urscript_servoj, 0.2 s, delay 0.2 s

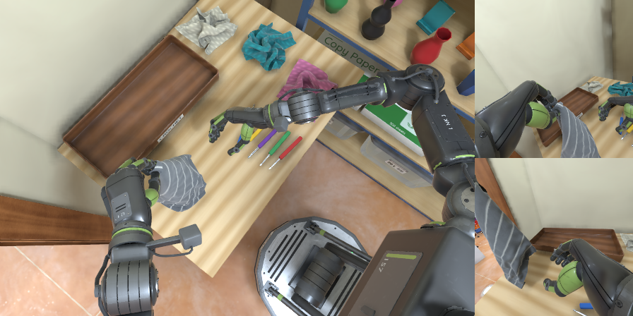R joints 61 51 -66 109 56 -35 76, 542 -80 144, 8 75 -66, 99 0 12, 40, tips 14 19 124, 21 74 125, 4 74 125, -13 75 121, -27 76 109. L joints 84 41 -53 97 76 -63 35, 571 87 340, 18 -47 -86, -86 35 -37, 0, tips 16 -44 122, 21 -57 125, 4 -54 124, -12 -52 122, -27 -54 109. Torso joints 382. Base. Camera 375 97 933, 14 -21 -97, -81 -59 1
servoj([1.0714, 0.8964, -1.1558, 1.8985, 0.9854, -0.6085, 1.3181]) # right
rq_move(150) # right
set_thumb([0.014, 0.019, 0.124]) # right
set_index([0.021, 0.074, 0.125]) # right
set_middle([0.004, 0.074, 0.125]) # right
set_ring([-0.013, 0.075, 0.121]) # right
set_little([-0.027, 0.076, 0.109]) # right
servoj([1.4654, 0.7089, -0.9222, 1.6893, 1.3281, -1.0939, 0.6111]) # left
rq_move(255) # left
set_thumb([0.016, -0.044, 0.122]) # left
set_index([0.021, -0.057, 0.125]) # left
set_middle([0.004, -0.054, 0.124]) # left
set_ring([-0.012, -0.052, 0.122]) # left
set_little([-0.027, -0.054, 0.109]) # left
set_torso([0.382])
set_base([0.000, 0.000, 0.0000])

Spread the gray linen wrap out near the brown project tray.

rq_move(149) # right
set_thumb([0.015, 0.020, 0.124]) # right
set_middle([0.004, 0.073, 0.125]) # right
set_thumb([0.017, -0.051, 0.119]) # left
set_index([0.020, -0.051, 0.123]) # left
set_middle([0.004, -0.053, 0.123]) # left
set_ring([-0.012, -0.053, 0.122]) # left
set_little([-0.027, -0.053, 0.109]) # left
set_base([0.000, 0.000, 0.0002])
